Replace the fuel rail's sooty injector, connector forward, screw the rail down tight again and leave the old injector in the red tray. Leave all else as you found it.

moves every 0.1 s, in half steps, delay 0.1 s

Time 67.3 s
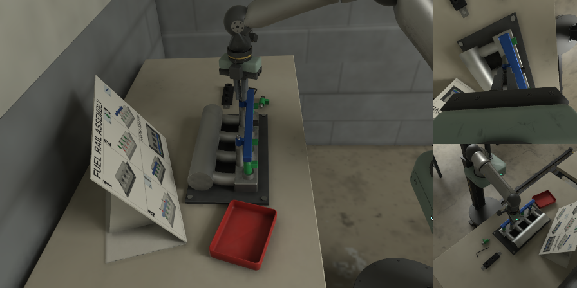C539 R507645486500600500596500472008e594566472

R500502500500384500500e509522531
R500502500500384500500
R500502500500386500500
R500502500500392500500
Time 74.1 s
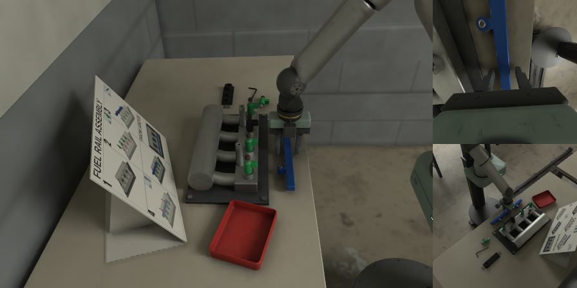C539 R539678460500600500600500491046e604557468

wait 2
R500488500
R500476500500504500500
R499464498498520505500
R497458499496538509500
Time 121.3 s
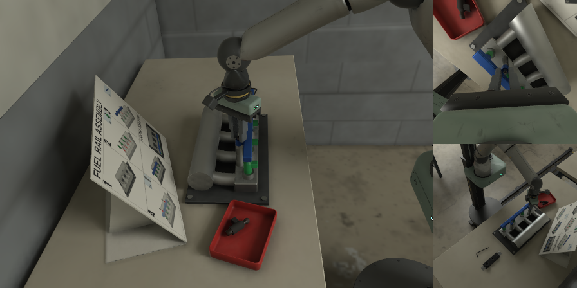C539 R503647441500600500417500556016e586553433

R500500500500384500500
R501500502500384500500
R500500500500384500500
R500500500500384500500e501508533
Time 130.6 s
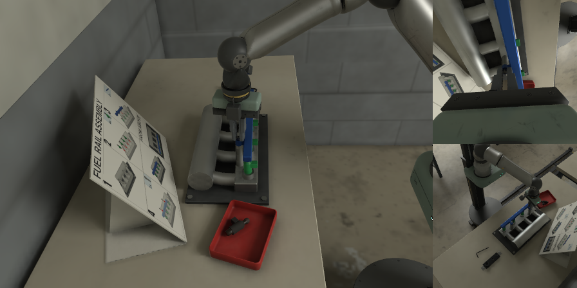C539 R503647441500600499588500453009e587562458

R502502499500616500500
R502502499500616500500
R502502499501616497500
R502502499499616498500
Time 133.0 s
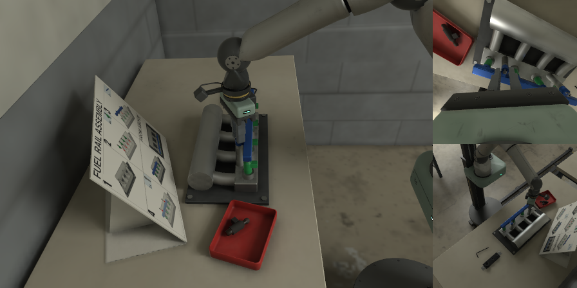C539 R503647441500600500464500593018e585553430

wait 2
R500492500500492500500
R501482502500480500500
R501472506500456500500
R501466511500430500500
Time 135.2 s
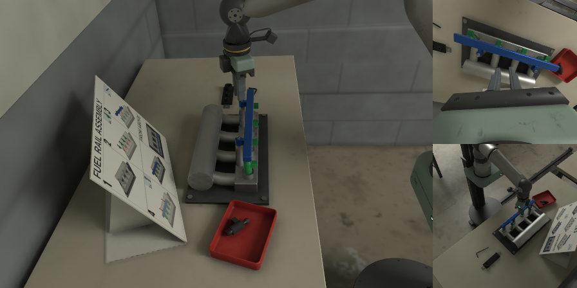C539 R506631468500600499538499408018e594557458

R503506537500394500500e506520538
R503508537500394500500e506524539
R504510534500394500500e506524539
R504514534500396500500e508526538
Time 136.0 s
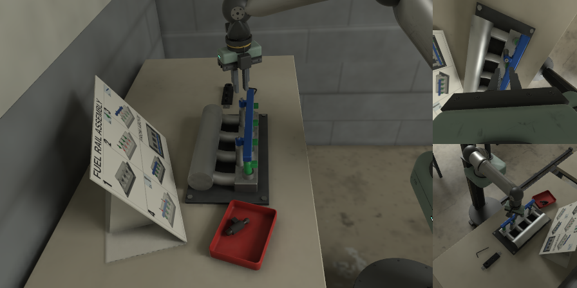C539 R507636483501600500590499543018e596568476

R501534511500428500500
R500534504498452501500
R501526502498476501500
R500518500500494500482
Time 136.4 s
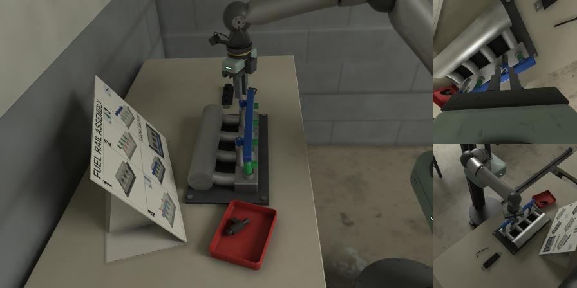C539 R507643486500600500554500584018e596574481

R500508500
R500504500
hold
R500504500500500500500
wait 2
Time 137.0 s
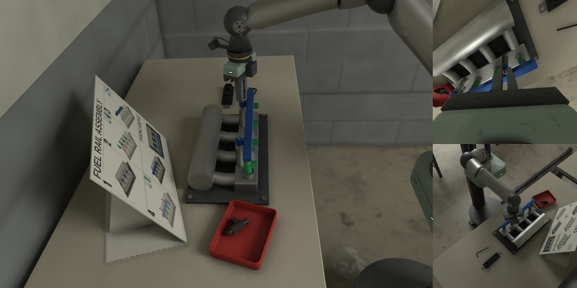C539 R507646486500600500551500586008e596574482

R500504500500550500500
R500504500500600500500e495484482
R500504500500616500500
R500504500499616498500
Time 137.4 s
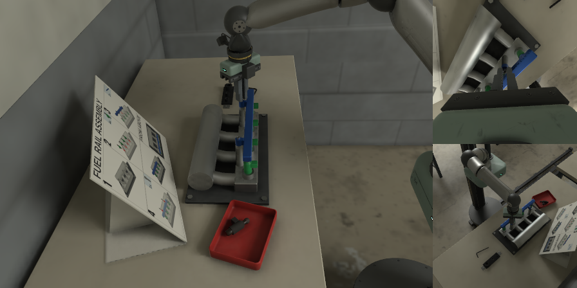C539 R507645486500600500585500553008e596572480

R500504500501616497500
R500504500502618499500e491482473
R500504500500618500500
R500506500500618500500
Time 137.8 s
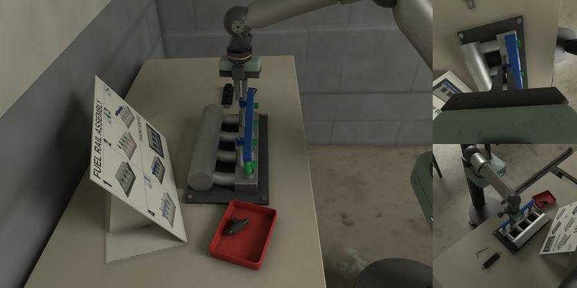C539 R507645486500600500595500467008e595568474

R500506500499618498500
R500506500499618498500
R500506500500618500500e490488476
R500506500500618500500
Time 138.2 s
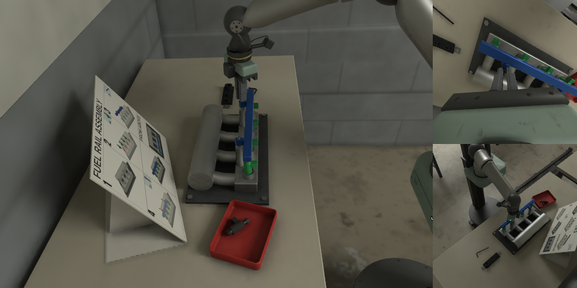C539 R507646486500600500534500406008e592564467

R500506500499616498500
R502506499499616498500
R502506499500618500500
R502506499500618500500e488494477
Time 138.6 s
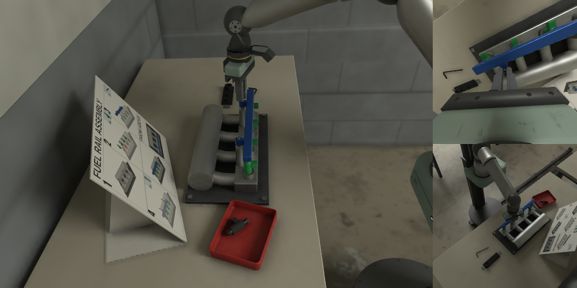C539 R507646486500600500448500414008e590561461

R502506499499618498500
R502506499499616498500
R499506498499616498500
R499506498500618500500
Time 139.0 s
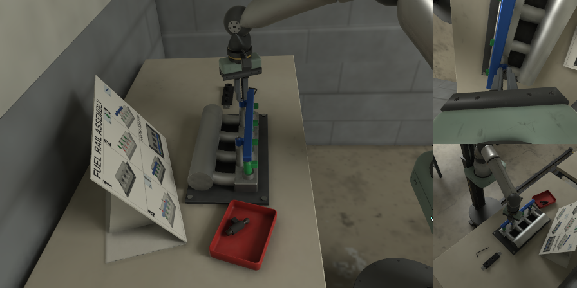C539 R507646486500600500401500486008e588560456

R499506498500618500500e489496479
R499506498500616500500
R499506498500618500500
R499506498500610500510
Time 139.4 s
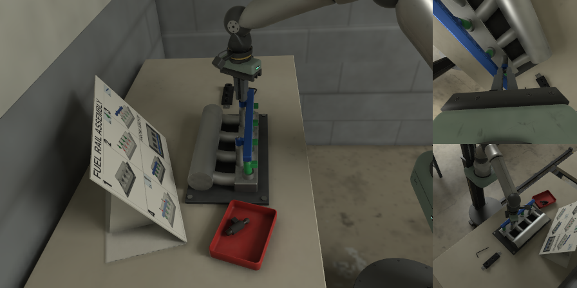C539 R507646486500600500427500569008e585559450

R499506498500568500508
hold
R500498500500504500500
R500498500500492500500
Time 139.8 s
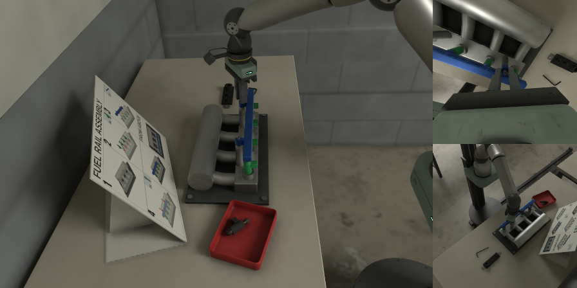C539 R507646486500600500461500592016e584559447

R500500500500450500500
R500500500500406500500e513502525
R501500502500388500500
R501500502500386500500
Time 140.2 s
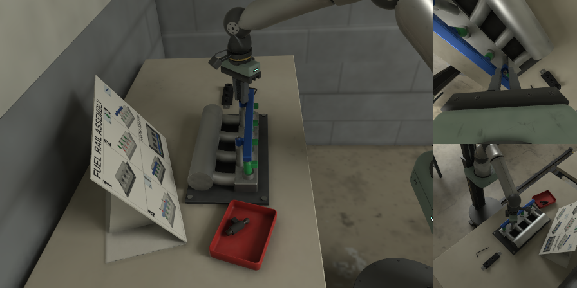C539 R507646486500600500423500563016e585559449

R499500498500384500500
R500500500500384500500
R500500500500386500500
R500500500499384498500e512506532
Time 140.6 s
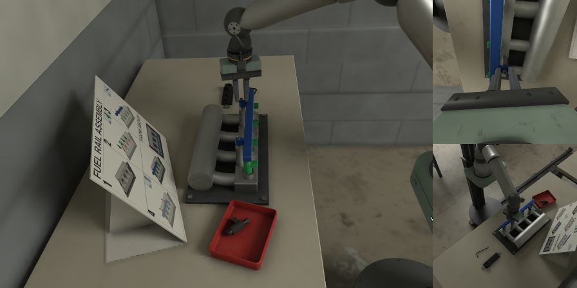C539 R507646486500600500405500469016e588560456

R500500500499384498500
R501502502500384500500
R500500500498386501500
R500500500500386500500
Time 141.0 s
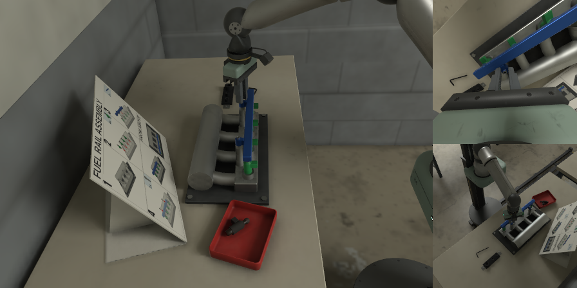C539 R507646485500600500454500411016e590561461

R500500500500384500500e511514530
R499500498500384500500
R499500503500386500500
R500500500500386500500
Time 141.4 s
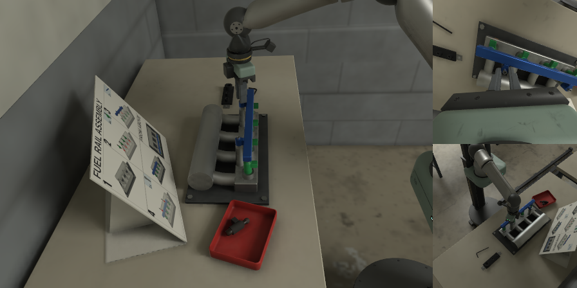C539 R507646486500600500541500409016e592564467

R500500500500384500500
R500500500500384500500e510520533
R500502500500384500500
R501502502500384500500
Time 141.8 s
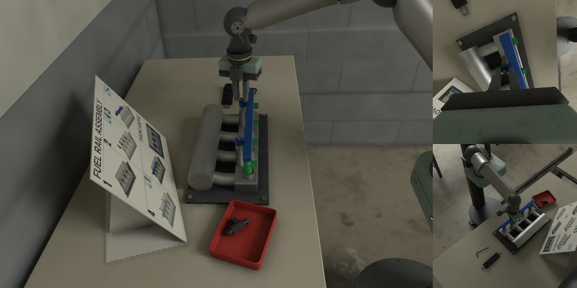C539 R507646486500600500597500474016e594567473

R499500498500386500500
R499500498500386500500
R500500500500386500500e508526529
R502500499500392500484
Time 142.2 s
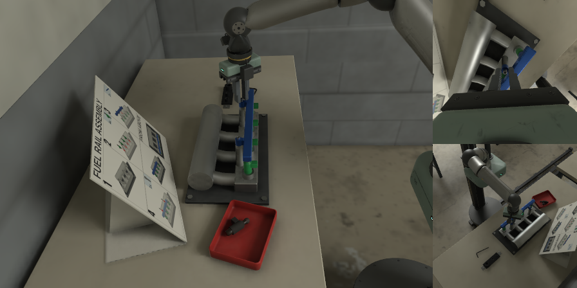C539 R507646485500600500581500559016e596571478

R501500502500434500500
R500500500500478500500
hold
hold
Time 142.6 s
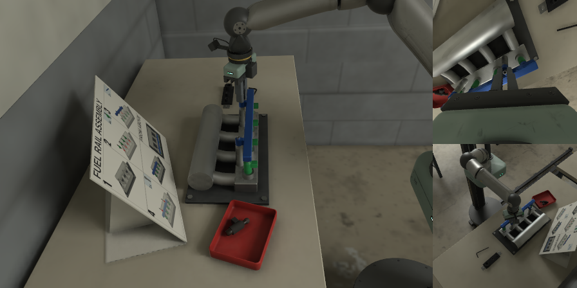C539 R507646486500600500551500586009e597575482

hold
R500500500500550500500
R500500500500600500500
R500500500500614500500
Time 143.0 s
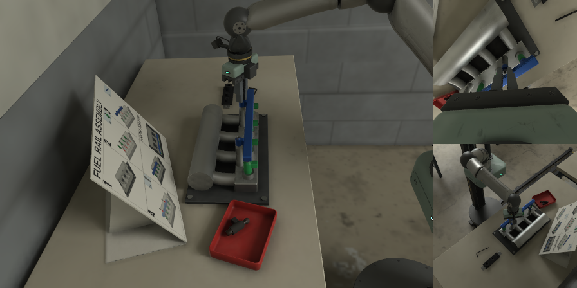C539 R507646486500600500572500570009e596574481

R500500500500616500500e493482477
R500500500500616500500
R500500500500614500500
R500500500499616498500
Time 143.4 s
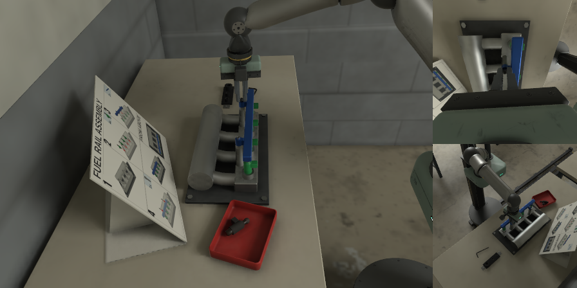C539 R507646486500600500599500488009e595569476

R500500500499616498500
R500500500500614500500e492484475
R500500500502616499500
R500500500502616499500
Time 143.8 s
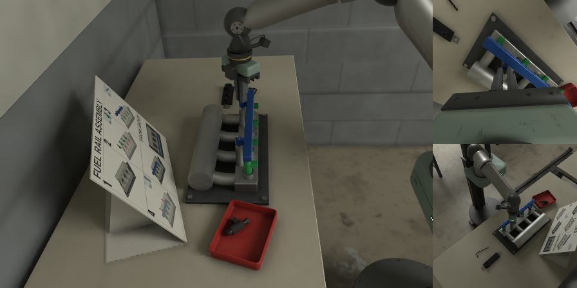C539 R507646486500600499553500415009e593565469

R500500500500616500500
R500500500500616500500e492492479
R500500500499614498500
R500500500500614500500
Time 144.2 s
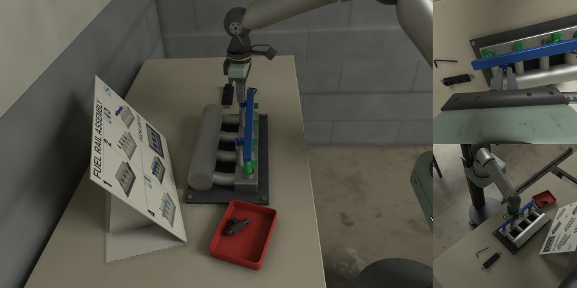C539 R507646486500600500467500405009e591562463

R500500500500616500500
R500500500500616500500
R500500500500616500500
R500500500500616500500
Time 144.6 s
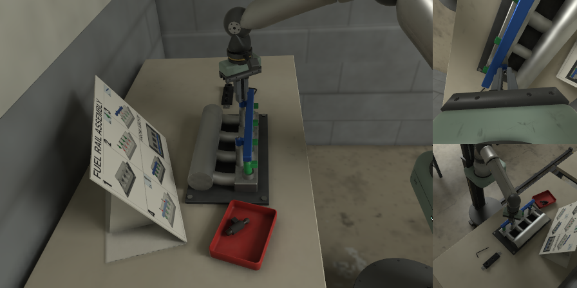C539 R507646486500600499406500466008e588560457

R500500500502614499500e490496480
R499500498502614499500
R499500498500616500500
R499500498500616500500
